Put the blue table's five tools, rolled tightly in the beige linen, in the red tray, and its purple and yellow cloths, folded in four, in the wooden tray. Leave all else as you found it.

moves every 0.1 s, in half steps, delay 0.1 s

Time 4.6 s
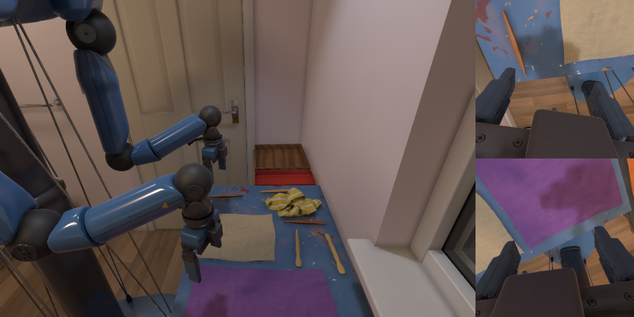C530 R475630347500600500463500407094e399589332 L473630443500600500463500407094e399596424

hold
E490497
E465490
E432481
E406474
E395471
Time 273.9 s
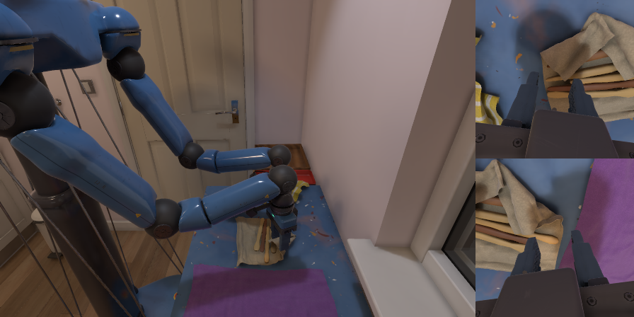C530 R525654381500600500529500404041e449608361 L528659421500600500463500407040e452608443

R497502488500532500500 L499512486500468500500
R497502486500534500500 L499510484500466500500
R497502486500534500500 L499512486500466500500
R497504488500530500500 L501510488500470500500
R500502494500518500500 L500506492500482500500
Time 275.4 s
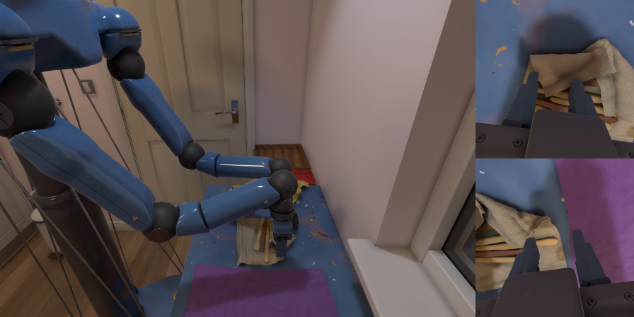C530 R524655377500600500496500400044e448608359 L528668417500600500496500400040e453607442

L500512500
L500508500
L500506500
hold
hold
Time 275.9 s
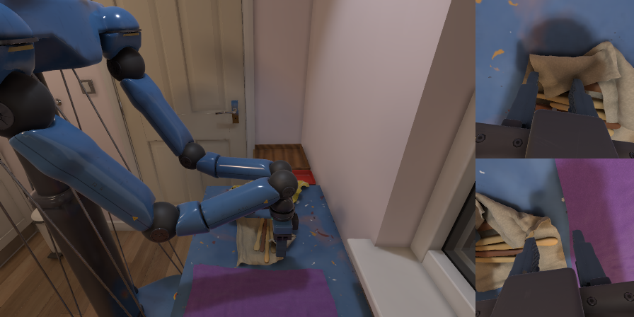C530 R524655377500600500496500400044e448608359 L529670417500600500496500400040e453607442

L498502500500500500493
hold
hold
L500500500500500500504
hold
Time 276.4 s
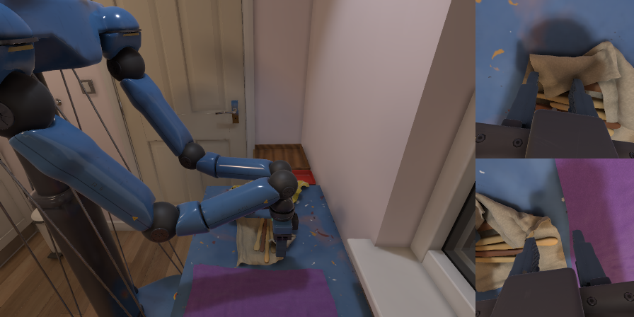C530 R524655377500600500496500400044e448608359 L529670417500600500496500400033e453607442

hold
L500500500500500500494
hold
hold
L498500500500500500504
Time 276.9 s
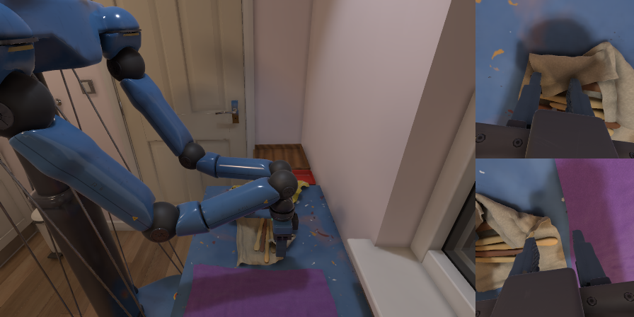C530 R524655377500600500496500400044e448608359 L529670417500600500496500400027e453607442

hold
L500500500
L500500500500500500493
hold
hold
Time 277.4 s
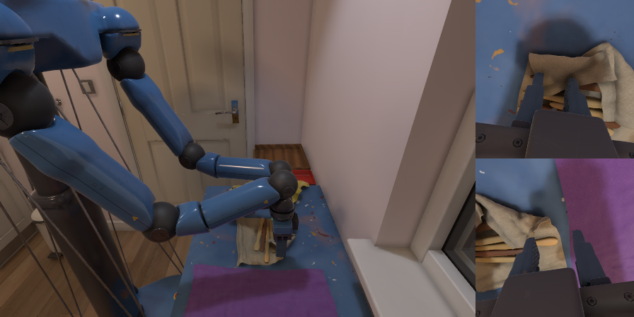C530 R524655377500600500496500400044e448608359 L528670417500600500496500400021e452608442

hold
L500500500500500500494
hold
hold
hold
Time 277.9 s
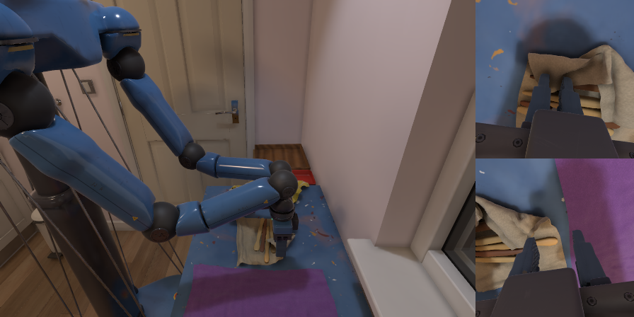C530 R524655377500600500496500400044e448608359 L528670417500600500496500400015e453608442

L500500500502500500495
hold
hold
hold
L500500500500500500497
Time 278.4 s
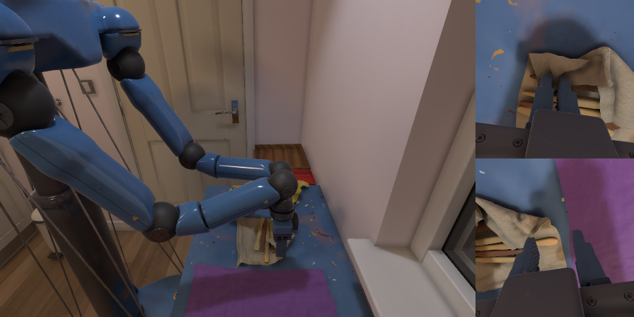C530 R524655377500600500496500400044e448608359 L528670417500600500496500400009e453607442

hold
hold
L500498500500500500497
hold
hold
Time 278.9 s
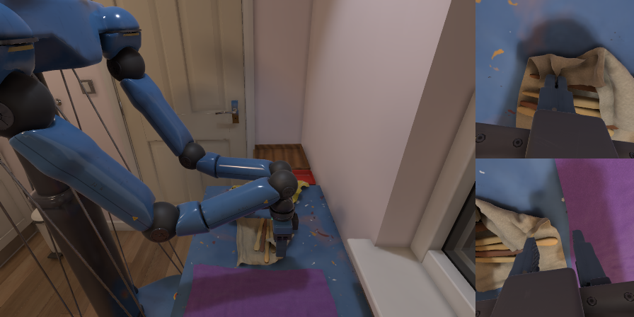C530 R524655377500600500496500400044e448608359 L529670417500600500496500400002e453607442

hold
hold
L502494502500500500504
L504486504
L508478508
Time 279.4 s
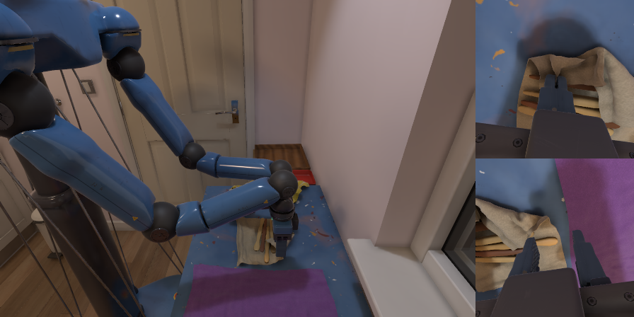C530 R524655377500600500496500400044e448608359 L529668418500600500496500400002e453607442

L512474509
L517476511
L517482511
L515492511500500496500
L517496511500500494500
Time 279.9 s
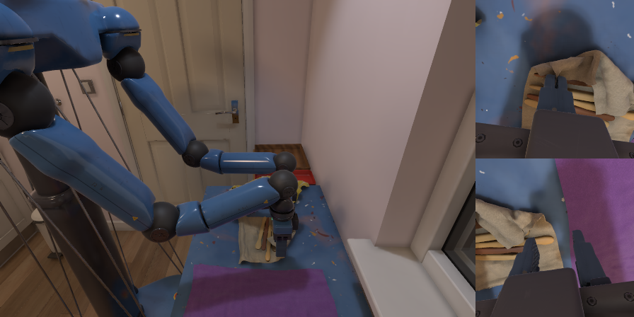C530 R524655377500600500496500400044e448608359 L533664420501600500496500400002e456606442

L517500513500500492500
L519500513500500492500
L519500515500500492500
L519500515500500494500
L521502515500500494500
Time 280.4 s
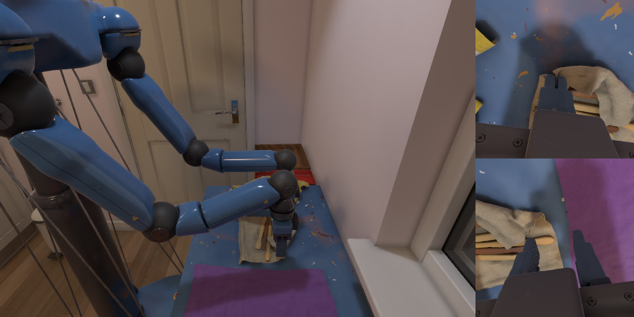C530 R524655377500600500496500400044e448608359 L538664424507600500496500400002e456605444

L521500515500500494500
L512500509
L502500504500500498500
hold
hold
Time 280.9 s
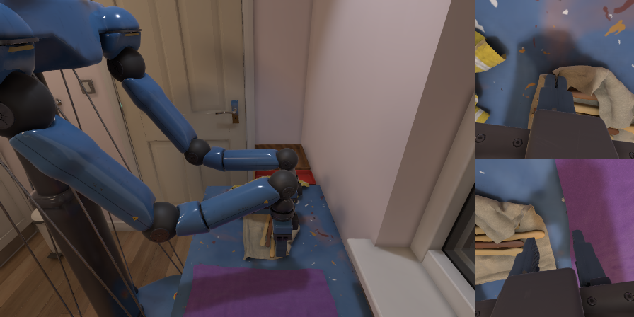C530 R524655377500600500496500400044e448608359 L541664426510599500495500400002e457605445

R499500514500502498500 L500500500486500501500
R497502528500504500500 L500502500472500501500
R495502532500506500500 L500500502466500501500
R497504532 L500498502466500501500
R497506532500504500500 L498500502466500501500
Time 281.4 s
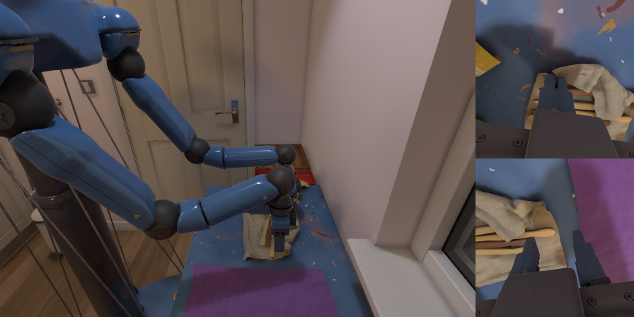C530 R524656384500600500492500400044e448608362 L541664427509597476496477403002e456606450

R499506530500504500500 L498500502470500501500
R497506528500504500500 L500498500482500501500
R497508528500506500500
R499510530500506500500
R497514534500506500500
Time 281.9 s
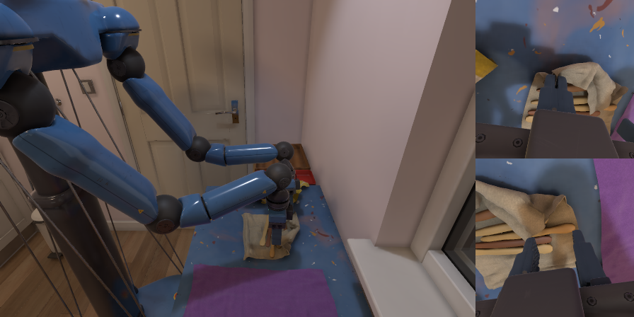C530 R523658393500600499487499401044e449607365 L541664427509592463496463407002e456607453

R497516534500506500500
R497520532500506500500
R497520524502506500500
R499518518502504498500
R498514510
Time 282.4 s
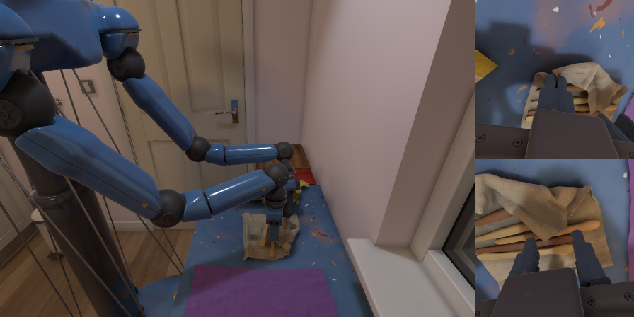C530 R523663400500600500482500402044e449606369 L541664427509592463496463407002e456607453

R500514502500502500500
R500512500
R500510500
R500510500
R500510500
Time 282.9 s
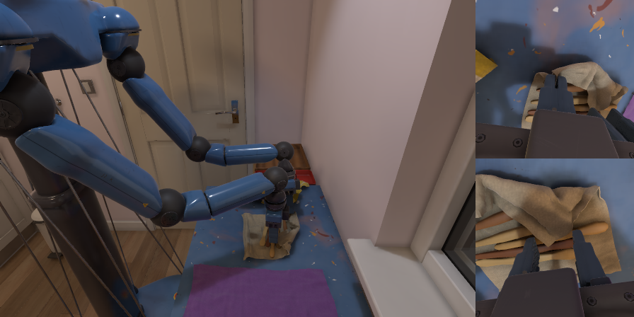C530 R523667400500600500481500402044e449605369 L541664427509592463496463407002e456607453

hold
hold
hold
R502504502
R504508502
R504508502
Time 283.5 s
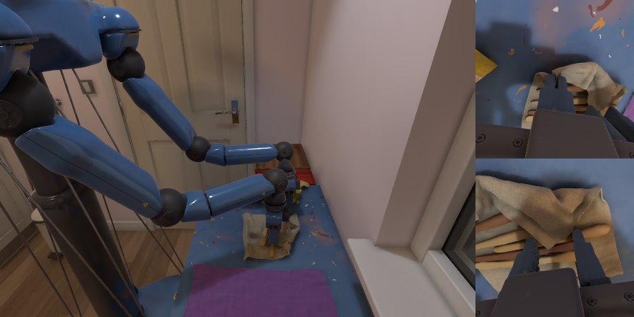C530 R523668400500600500481500402044e450605369 L541664427509592463496463407002e456607453

R502508502
R502506502
R502502502500500500497
hold
hold
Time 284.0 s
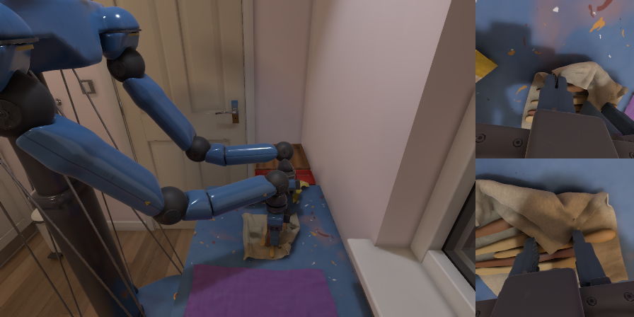C530 R524670401500600500481500402044e451604370 L541664427509592463496463407002e456607453

R500500500500500500493
hold
R500498500500500500497
hold
R500500500
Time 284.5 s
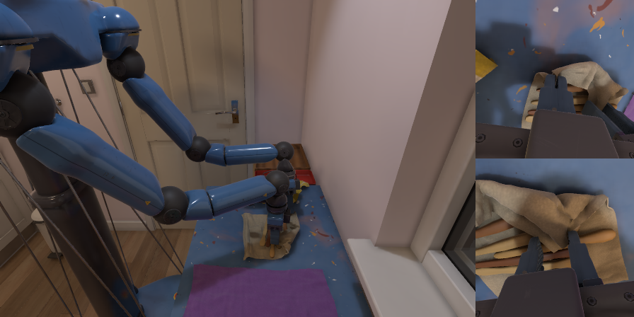C530 R524670401500600500481500402034e451604370 L541664427509592463496463407002e456607453

R500500500500500500495
hold
hold
hold
R500500500500500500493
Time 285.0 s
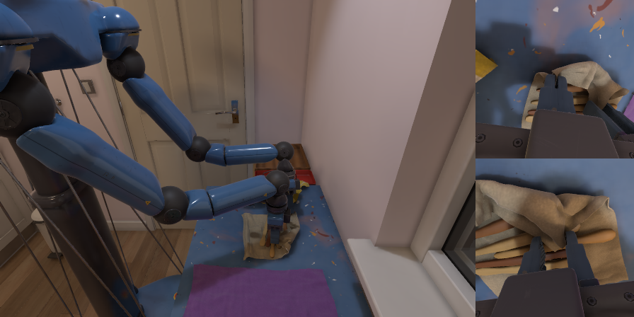C530 R524670401500600500481500402029e451604370 L541664427509592463496463407002e456607453

hold
hold
hold
R498498500500500500494
hold
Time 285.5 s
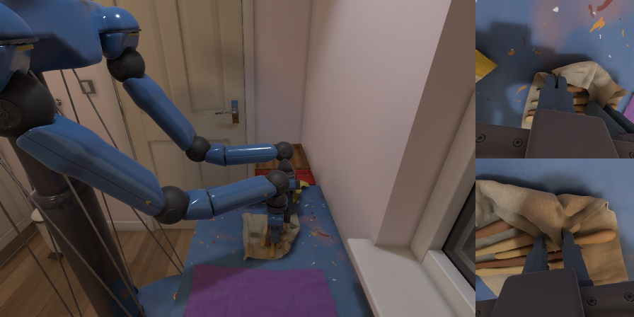C530 R524670401500600500481500402016e451604370 L541664427509592463496463407002e456607453

R500500500
hold
hold
R500498500500500500494
hold
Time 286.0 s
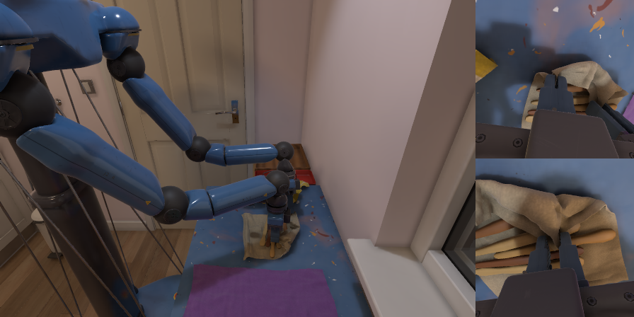C530 R524670401500600500481499402009e451604370 L541664427509592463496463407002e456607453

hold
hold
R500500500500500500497
hold
R498500500500500500504
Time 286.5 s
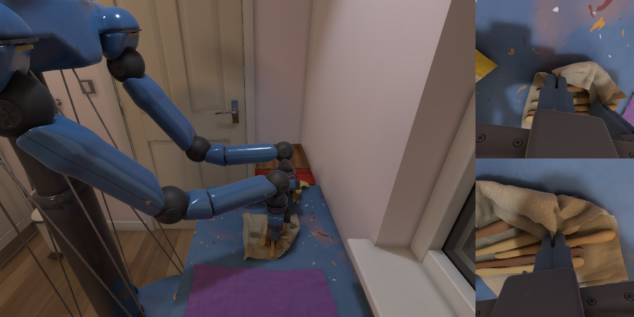C530 R524670401500600500481499402003e451604370 L541664427509592463496463407002e456607453

R498500500500500500497
hold
hold
R500500500500500500497
hold
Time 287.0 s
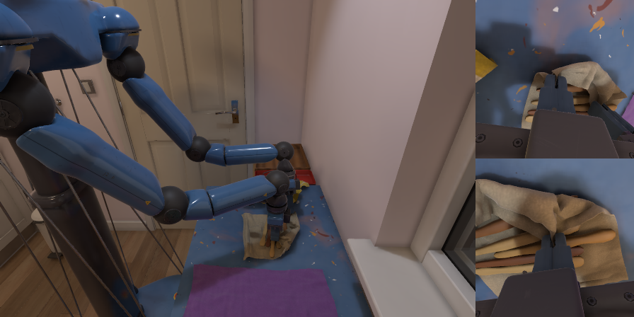C530 R524670401500600499481499402002e451604370 L541664427509592463496463407002e456607453

hold
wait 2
R500498500500500500504
R502494498
R504486496
R508478494
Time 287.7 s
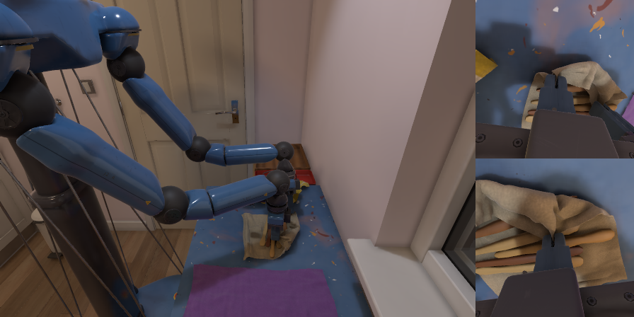C530 R525669400500600500481500402002e451604370 L541664427509592463496463407002e456607453

R510474492
R512476489
R513480487
R513486487500500498500
R515492487500500496500
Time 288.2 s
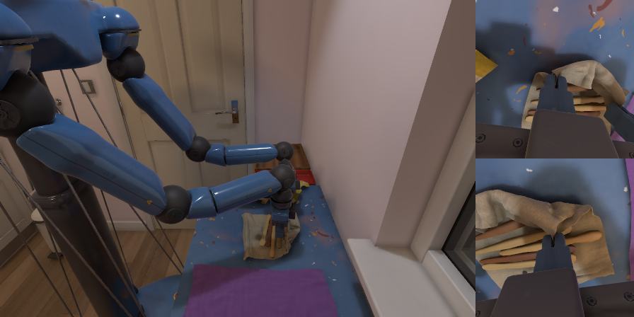C530 R528663398500600500481500402002e453603369 L541664427509592463496463407002e456607453

R515494485500502496500
R517494485500502496500
R519494485500502496500 L502498502506500500500
R519496483500502496500 L506498502514500499500
R521496479500502496500 L508496502518500499500
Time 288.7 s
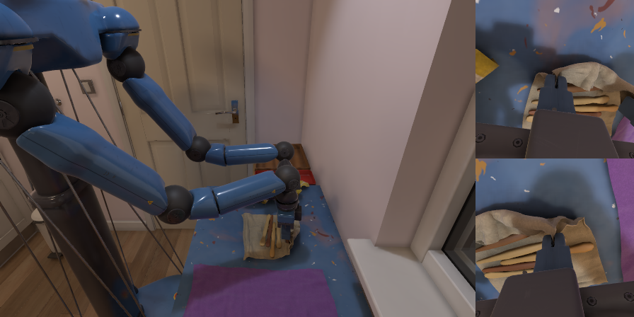C530 R533661393504600500480500402002e455602367 L542664427509594467496468405002e457606452

R523496479500502496500 L506496502518500499500
R523498479500502496500 L508496502518500499500
R521498479500502496500 L508496502518500499500
R513498487 L504496502
hold
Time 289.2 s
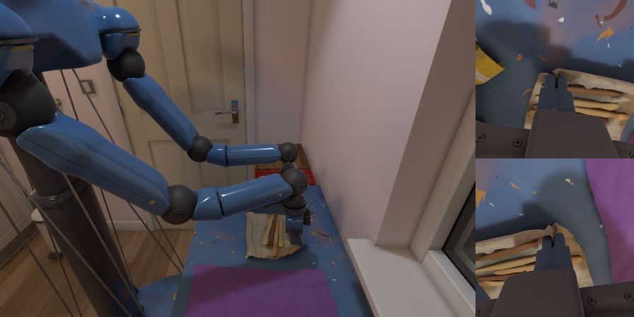C530 R539661388507600500478501402002e458600365 L544663427509598482496482402002e459604449

hold
hold
hold
R508504496500500498500 L506502500504496498500
R516508491500500494500 L512506499508494496500
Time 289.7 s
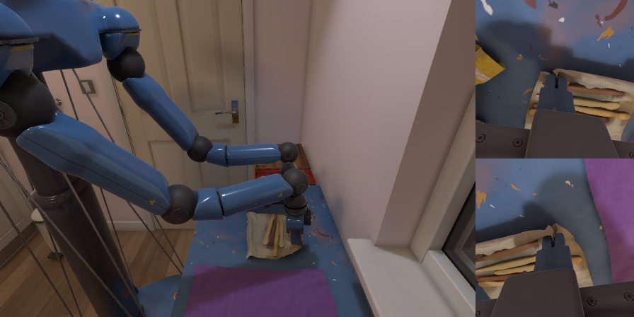C530 R539661388508600500479501402002e458600365 L544663428510598483497483401002e459604449

R518510489500500494500 L514508499508496494500
R518510489500502494500 L514506501508496494500
R520510489498502492500 L514506501508494496500
R518510489498500494500 L514506503508494496500
R518508489500500494500 L514506503508494496500
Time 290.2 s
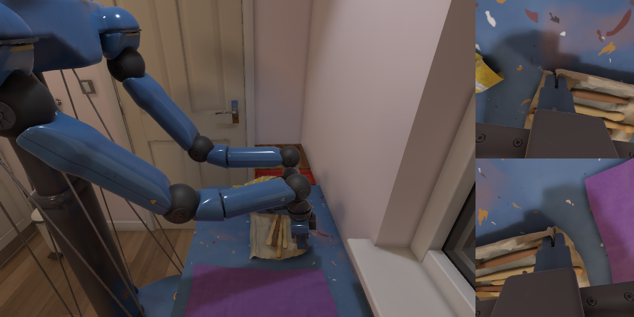C530 R545665386513599499479502402002e460599365 L548666427515598490500490401002e461603447

R519508487500502494500 L512508503508494496500
R519510487498502494500 L514508503508494496500
R517510487498502492500 L514506505508494496500
R517510485498502492500 L514506507508494494500
R515510483498502494500 L512506507508494496500
